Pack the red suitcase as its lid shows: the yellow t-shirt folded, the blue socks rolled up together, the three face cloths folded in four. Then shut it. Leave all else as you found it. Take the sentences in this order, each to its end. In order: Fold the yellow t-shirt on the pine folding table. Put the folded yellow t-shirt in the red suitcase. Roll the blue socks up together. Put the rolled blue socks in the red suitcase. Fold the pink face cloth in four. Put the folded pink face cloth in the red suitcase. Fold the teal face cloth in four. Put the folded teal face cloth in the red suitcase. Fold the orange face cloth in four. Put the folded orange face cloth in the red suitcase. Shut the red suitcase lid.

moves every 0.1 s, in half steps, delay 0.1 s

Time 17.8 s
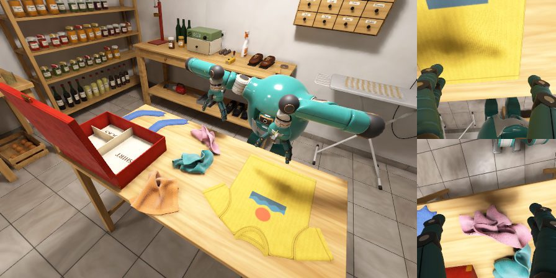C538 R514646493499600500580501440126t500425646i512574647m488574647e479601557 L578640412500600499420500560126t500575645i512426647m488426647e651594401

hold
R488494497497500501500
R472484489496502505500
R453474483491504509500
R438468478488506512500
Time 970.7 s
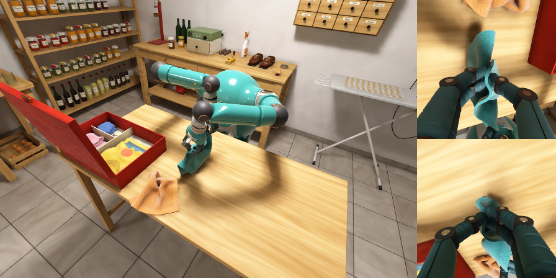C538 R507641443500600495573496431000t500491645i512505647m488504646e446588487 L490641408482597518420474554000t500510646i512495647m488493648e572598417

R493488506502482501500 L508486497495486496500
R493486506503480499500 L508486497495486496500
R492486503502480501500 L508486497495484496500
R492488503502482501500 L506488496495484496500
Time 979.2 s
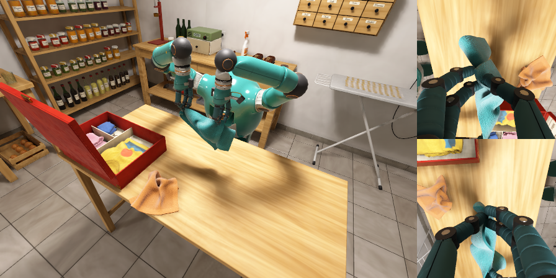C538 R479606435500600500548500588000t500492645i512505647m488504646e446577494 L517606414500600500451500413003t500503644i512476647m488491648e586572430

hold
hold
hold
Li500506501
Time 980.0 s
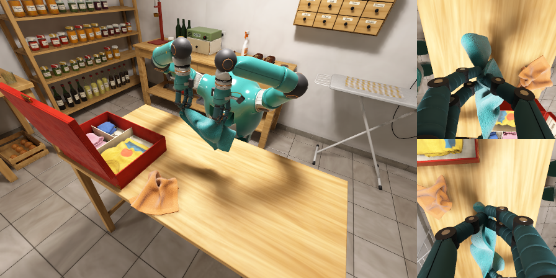C538 R479606435500600500548500588000t500492645i512505647m488504646e446577494 L517606414500600500451500413000t500503644i512486645m488491648e586572430

Li500511496
Li500511496
Li500512496
hold
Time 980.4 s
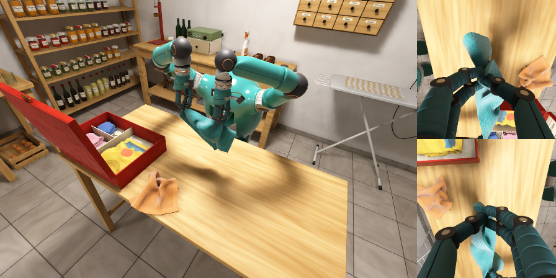C538 R479606435500600500548500588000t500492645i512505647m488504646e446577494 L517606414500600500451500413000t500503644i512489645m488492648e586572430

Li500512495
Li500512495
hold
hold
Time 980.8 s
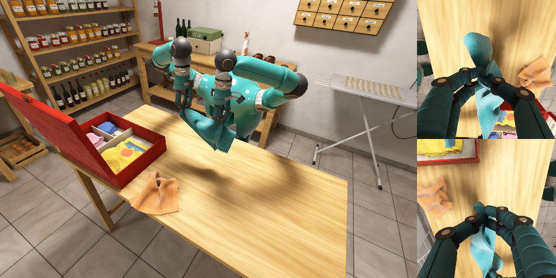C538 R479606435500600500548500588000t500492645i512505647m488504646e446577494 L517606414500600500451500413000t500503644i512489645m488492648e586572430

Lm500511495
Lm500494500
hold
Lm500494499
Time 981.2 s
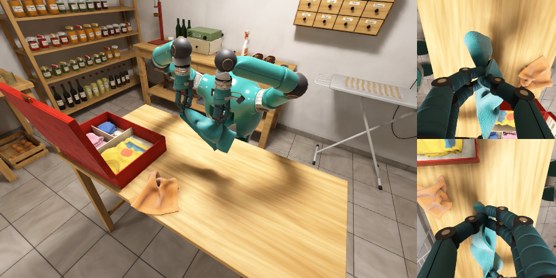C538 R479606435500600500548500588000t500492645i512505647m488504646e446577494 L517606414500600500451500413000t500502643i512489645m488487649e586572430

Lm500494499
Lm500494499
Lm500494499
Lm500495499
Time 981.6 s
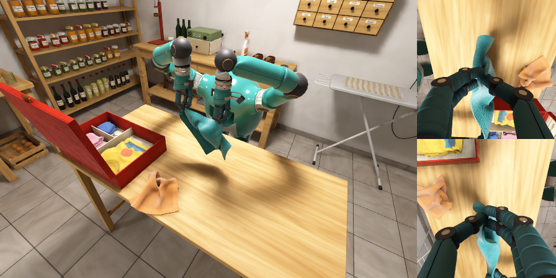C538 R479606435500600500548500588000t500492645i512505647m488504646e446577494 L517606414500600500451500413000t500500643i512489645m488480647e586572430

hold
hold
hold
hold
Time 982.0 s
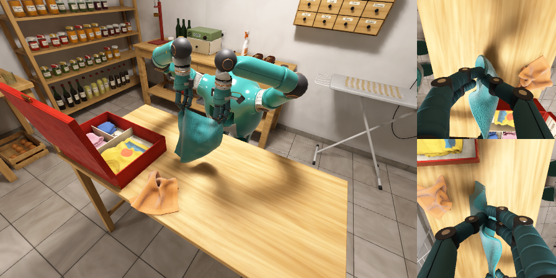C538 R479606435500600500548500588000t500492645i512505647m488504646e446577494 L517605414500600500451500413000t500500643i512489645m488476647e586572430

hold
hold
hold
hold
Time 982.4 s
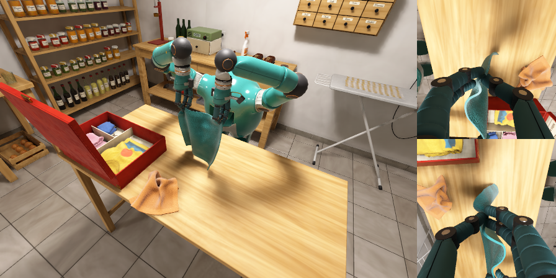C538 R479606435500600500548500588000t500492645i512505647m488504646e446577494 L517606414500600500451500413000t500500643i512489645m488476647e586572430

hold
hold
hold
hold
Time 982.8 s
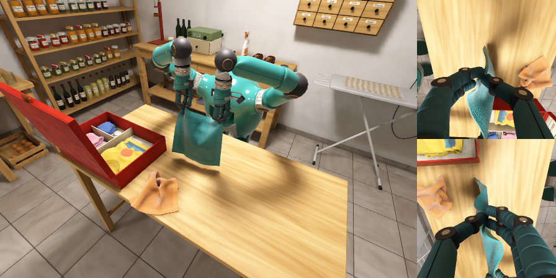C538 R479606435500600500548500588000t500492645i512505647m488504646e446577494 L517606414500600500451500413000t500500643i512489645m488476647e586572430

hold
hold
hold
hold
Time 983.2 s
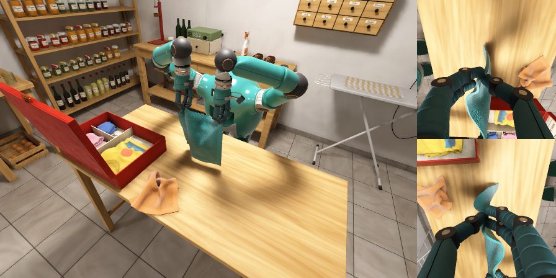C538 R479606435500600500548500588000t500492645i512505647m488504646e446577494 L517606414500600500451500413000t500500643i512489645m488476647e586572430

hold
hold
hold
hold
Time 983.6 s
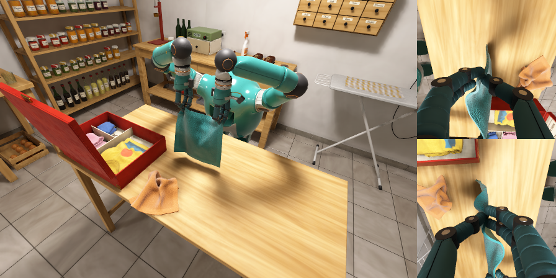C538 R479606435500600500548500588000t500492645i512505647m488504646e446577494 L517606414500600500451500413000t500500643i512489645m488476647e586572430

hold
hold
hold
hold
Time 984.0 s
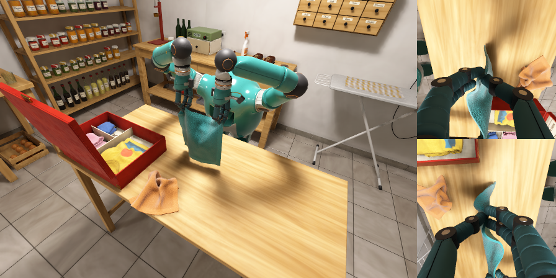C538 R479606435500600500548500588000t500492645i512505647m488504646e446577494 L517606414500600500451500413000t500500643i512489645m488476647e586572430

hold
hold
hold
hold
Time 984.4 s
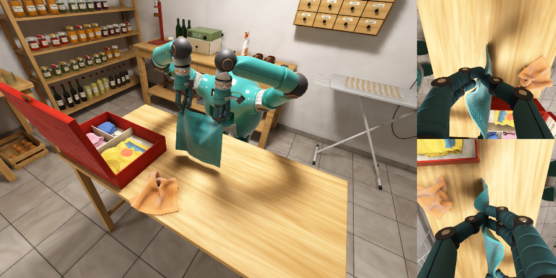C538 R479606435500600500548500588000t500492645i512505647m488504646e446577494 L517606414500600500451500413000t500500643i512489645m488476647e586572430

hold
hold
hold
hold
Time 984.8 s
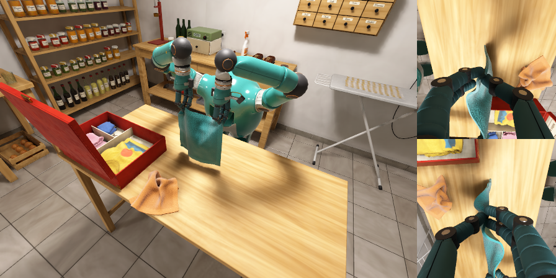C538 R479606435500600500548500588000t500492645i512505647m488504646e446577494 L517606414500600500451500413000t500500643i512489645m488476647e586572430

hold
hold
hold
hold
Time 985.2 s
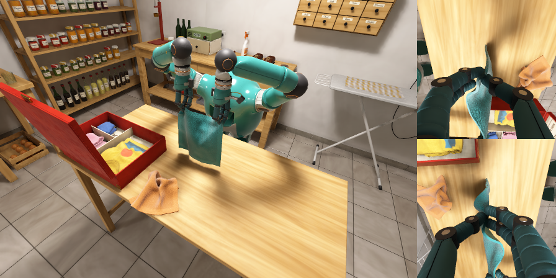C538 R479606435500600500548500588000t500492645i512505647m488504646e446577494 L517606414500600500451500413000t500500643i512489645m488476647e586572430

hold
hold
hold
hold
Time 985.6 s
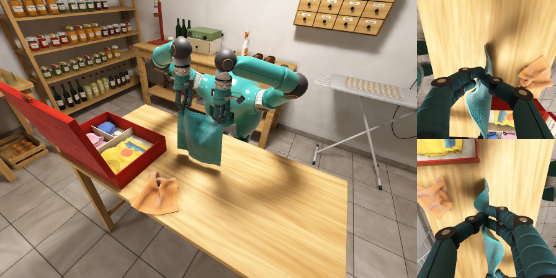C538 R479606435500600500548500588000t500492645i512505647m488504646e446577494 L517606414500600500451500413000t500500643i512489645m488476647e586572430

hold
hold
hold
hold
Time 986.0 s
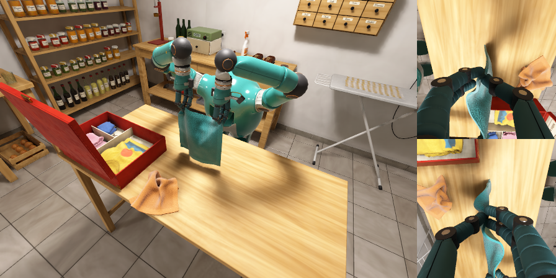C538 R479606435500600500548500588000t500492645i512505647m488504646e446577494 L517606414500600500451500413000t500500643i512489645m488476647e586572430

hold
hold
hold
hold
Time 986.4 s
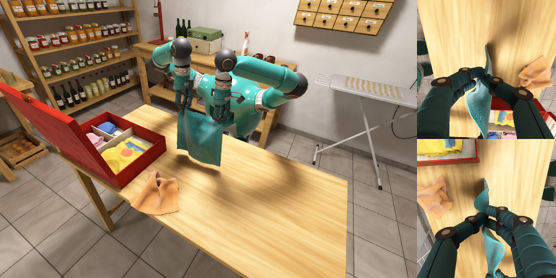C538 R479606435500600500548500588000t500492645i512505647m488504646e446577494 L517606414500600500451500413000t500500643i512489645m488476647e586572430

hold
hold
hold
hold
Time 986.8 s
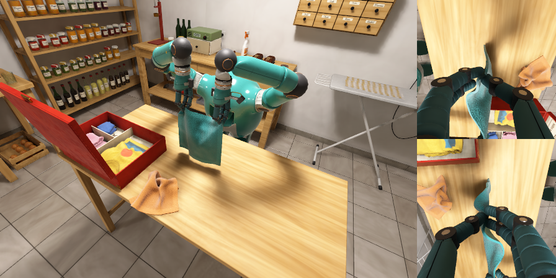C538 R479606435500600500548500588000t500492645i512505647m488504646e446577494 L517606414500600500451500413000t500500643i512489645m488476647e586572430

hold
Lm500506501
Lm500513496
Lm500513496
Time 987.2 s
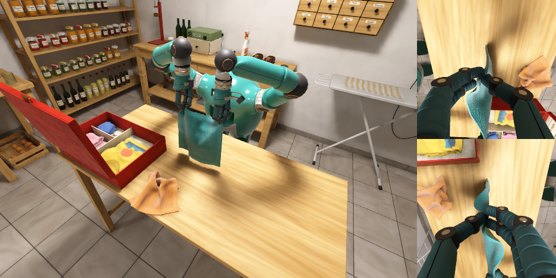C538 R479606435500600500548500588000t500492645i512505647m488504646e446577494 L517606414500600500451500413000t500500643i512489645m488481646e586572430

Lm500513495
Lm500511496
Lm500511496
Lm500511496
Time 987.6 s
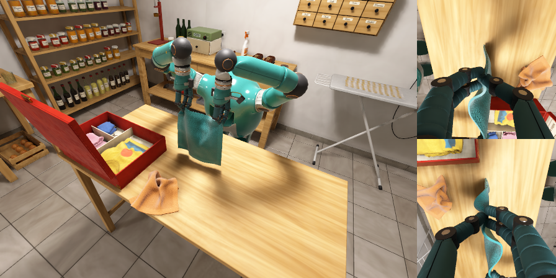C538 R479606435500600500548500588000t500492645i512505647m488504646e446577494 L517606414500600500451500413000t500500643i512489645m488487644e586572430

Lm500511496
hold
Lm500511496
hold
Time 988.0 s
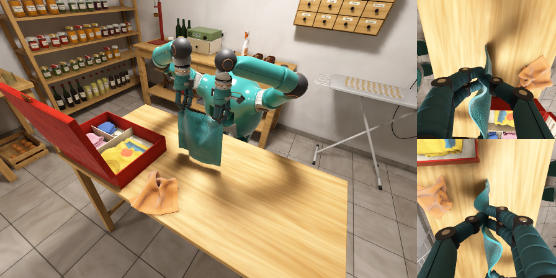C538 R479606435500600500548500588000t500492645i512505647m488504646e446577494 L517606414500600500451500413000t500500643i512489645m488488644e586572430

Lm500511496
hold
Lm500512496 B497497500
B493490500
Lm500512495 B488483500
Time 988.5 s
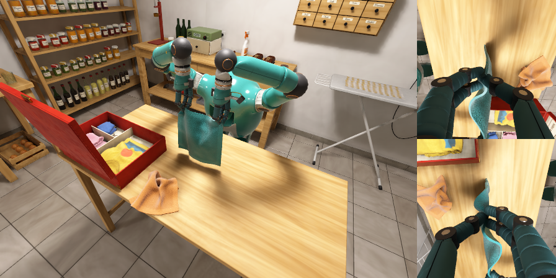C538 R479606435500600501548500588000t500492645i512505647m488504646e446577495 L517606414500600501451500413000t500500643i512489645m488488645e586572430

L497496505m500512495 B483477500
B478473501
B476469501
B474466500
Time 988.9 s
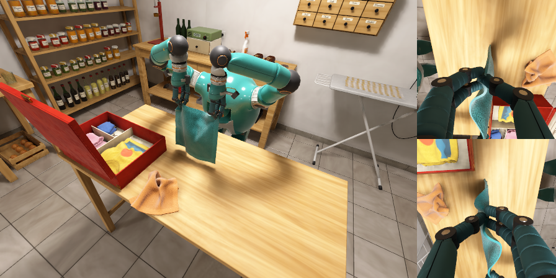C538 R474606446500600501548500588000t500492645i512505647m488504646e441577505 L513605425500600501451501413000t500500643i512489645m488489645e581572441

B474465500
B474466501
B476469501
B478472500
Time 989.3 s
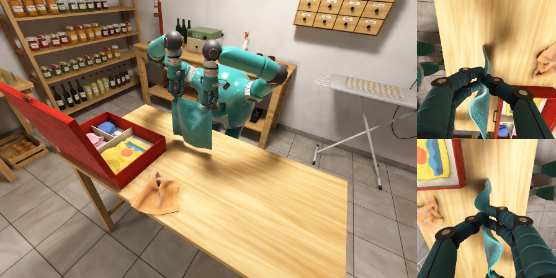C538 R466606465500600500548500588000t500492645i512505647m488504646e432577526 L505605444500600500451500413000t500500643i512489645m488489645e573572462

B482477500
B487483500
B492489500
hold
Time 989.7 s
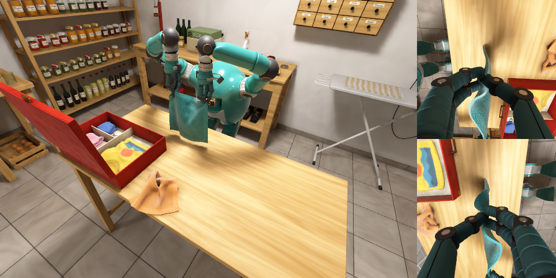C538 R462606476500600500548500588000t500492645i512505647m488504646e429577534 L501605454500600500451500413000t500500643i512489645m488489645e569572470

hold
hold
B500499500
hold
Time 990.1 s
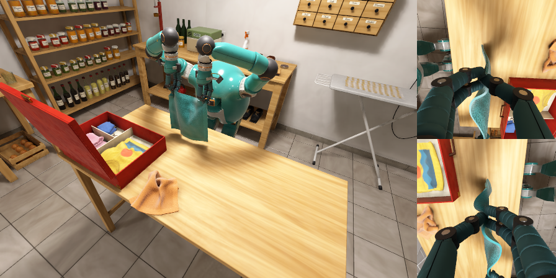C538 R462606476500600500548500588000t500492645i512505647m488504646e428577535 L500605455500600500451500413000t500500643i512489645m488489645e569572471

hold
hold
hold
hold
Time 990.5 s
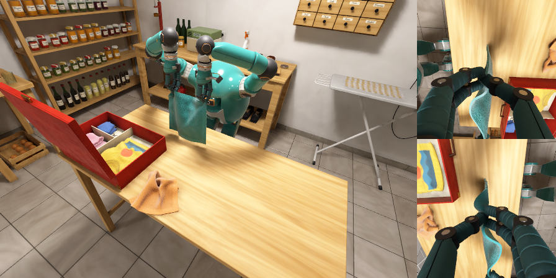C538 R461606476500600500548500588000t500492645i512505647m488504646e428577535 L500605455500600500451500413000t500500643i512489645m488489645e568572471

hold
hold
hold
hold
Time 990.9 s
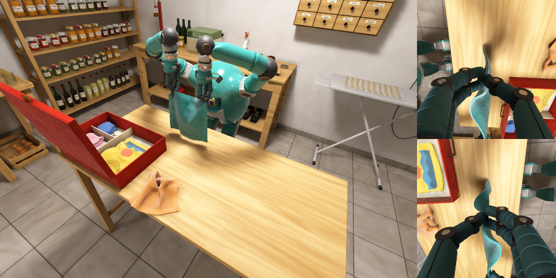C538 R461606476500600500548500588000t500492645i512505647m488504646e428577535 L500605455500600500451500413000t500500643i512489645m488489645e568572471

hold
hold
hold
hold
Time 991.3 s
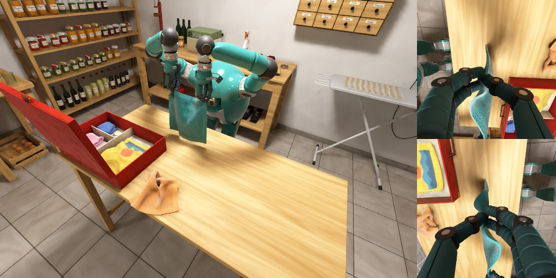C538 R462606476500600500548500588000t500492645i512505647m488504646e428577535 L500605455500600500451500413000t500500643i512489645m488489645e568572471

hold
hold
hold
hold
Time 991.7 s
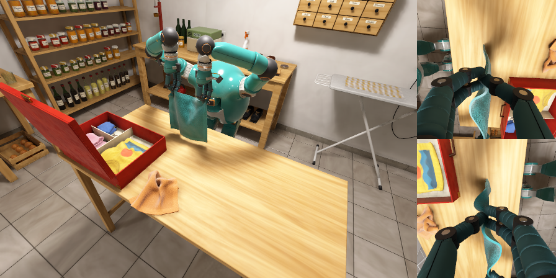C538 R462606476500600500548500588000t500492645i512505647m488504646e428577535 L500605455500600500451500413000t500500643i512489645m488489645e568572471

hold
hold
hold
hold
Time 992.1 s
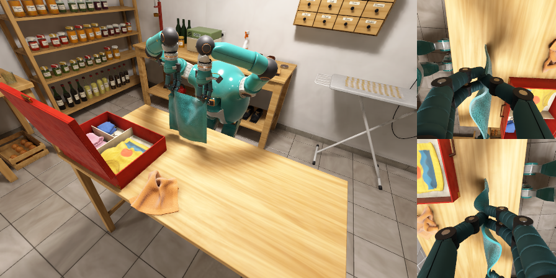C538 R462606476500600500548500588000t500492645i512505647m488504646e428577535 L500605455500600500451500413000t500500643i512489645m488489645e568572471

hold
hold
hold
hold
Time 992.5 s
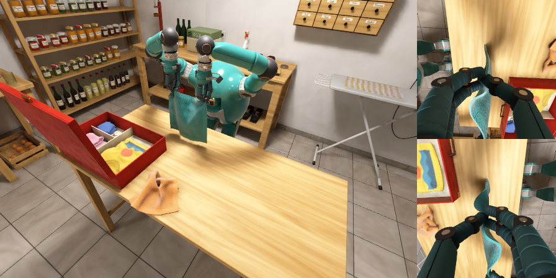C538 R462606476500600500548500588000t500492645i512505647m488504646e428577535 L500605455500600500451500413000t500500643i512489645m488489645e568572471

hold
hold
hold
hold
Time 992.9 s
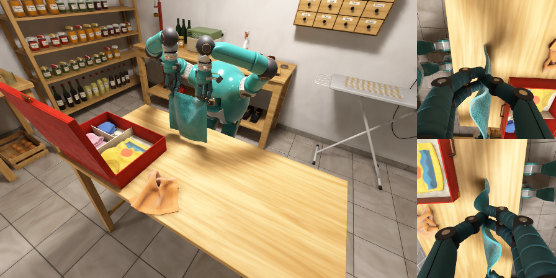C538 R462606476500600500548500588000t500492645i512505647m488504646e428577535 L500605455500600500451500413000t500500643i512489645m488489645e568572471

hold
hold
R500500500501500503500 L501500498
R498502499503500504500
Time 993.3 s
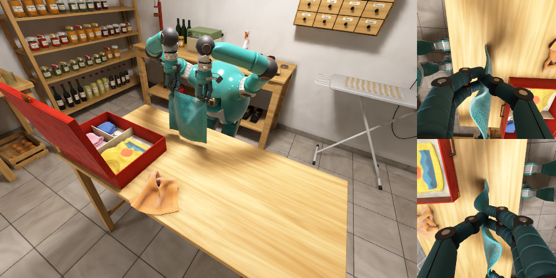C538 R461606476500600500548500588000t500492645i512505647m488504646e428577535 L500605455500600500451500413000t500500643i512489645m488489645e568572471

R499502497504500506500 L500502496501500503500
R499502497503500508500 L501504494
R499502497503500508500 L501502494501500503500
R498502499505500509500 L501502494501500503500
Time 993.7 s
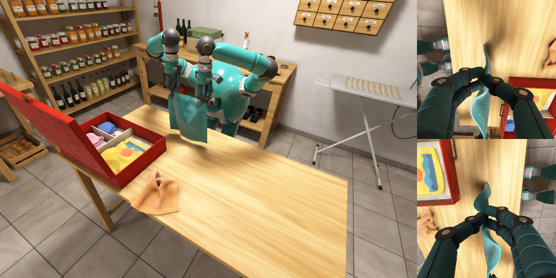C538 R461606476495600503548500588000t500492645i512505647m488504646e430577534 L500606454499600501451500413000t500500643i512489645m488489645e569573471

R498504499505502509500 L501502494501500503500
R499504497503502508500e516490499 L501502494501500503500
R499504497504500506500 L501502494501500503500
R499502497506500507500e520488500 L501502494501500503500
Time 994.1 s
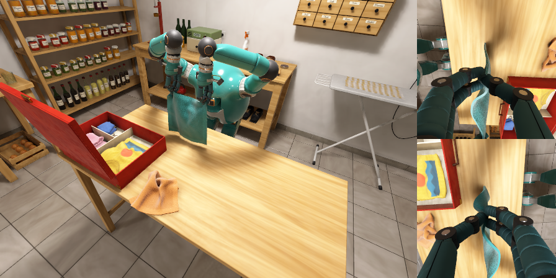C538 R461607476489599506549500587000t500492645i512505647m488504646e433576533 L500606453497600502451500413000t500500643i512489645m488489645e570573470

R499502497504500506500 L500500496501500503500
R498500499502500505500 L502500496
R498500499
hold
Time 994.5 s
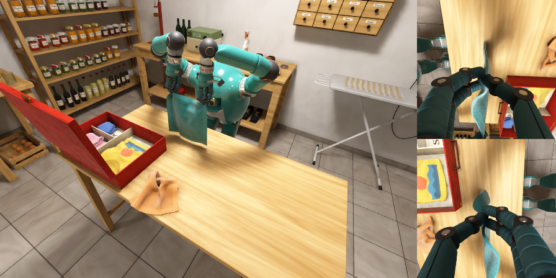C538 R460607475485598509549500587000t500492645i512505647m488504646e437575533 L500606452495600502451500413000t500500643i512489645m488489645e570574470

hold
hold
hold
hold
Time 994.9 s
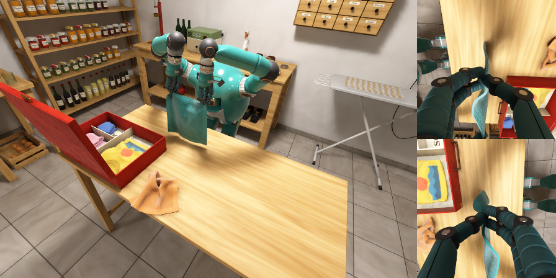C538 R460607475485598509549500587000t500492645i512505647m488504646e437575533 L500606452495600502451500413000t500500643i512489645m488489645e570574470

hold
R502500501
hold
hold
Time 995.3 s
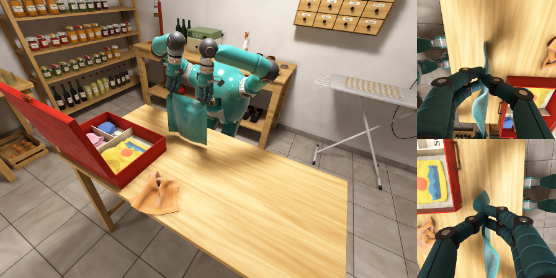C538 R460607475485598509549500587000t500492645i512505647m488504646e437575533 L500606452495600502451500413000t500500643i512489645m488489645e570574470

hold
hold
hold
hold
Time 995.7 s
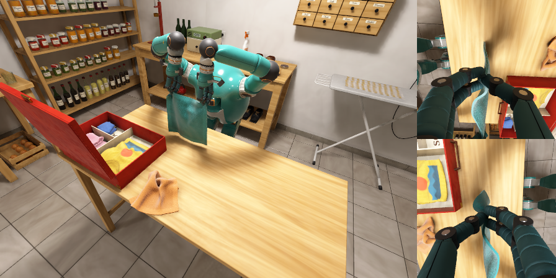C538 R460607475485598509549500587000t500492645i512505647m488504646e437575533 L500606452495600502451500413000t500500643i512489645m488489645e570574470

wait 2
R494504493e504496502 L497504492
R490508489 L495508487
R492514489 L498514486
R494520495 L501518489502500501500
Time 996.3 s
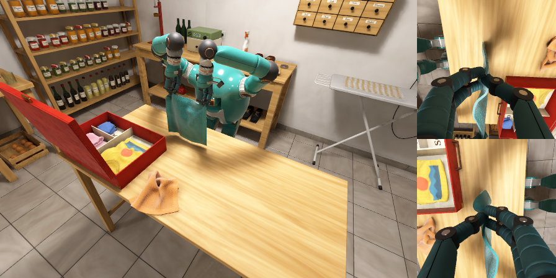C538 R459608474485598509549500587000t500492645i512505647m488504646e437574533 L500608450495600502451500413000t500500643i512489645m488489645e570574470

R496520500 L504520497
R501518507 L506520505
R508516517 L510516516
R511512523 L514510522
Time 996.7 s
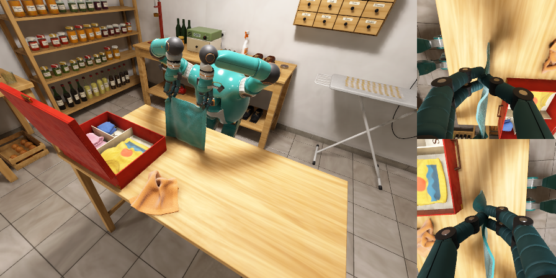C538 R459613475485598509549500587000t500492645i512505647m488504646e435576533 L501612450495600503451500413000t500500643i512489645m488489645e571576468

R513508524 L513506524
R513508524 L512508526
R513508524 L513510524
R513508524 L513508524
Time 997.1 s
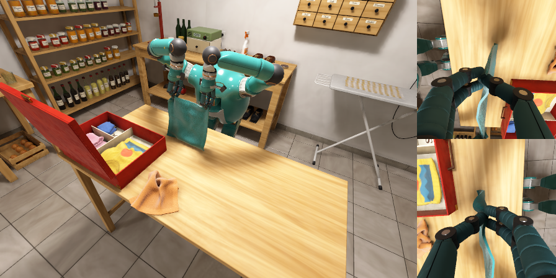C538 R462615480485598508549500587000t500492645i512505647m488504646e431576535 L504614455495600503451500413000t500500643i512489645m488489645e576577468

R511510523 L511508523
R510512520e490494511 L512510521
R510514520 L510514520e515512496
R510514520 L512516521e514516493
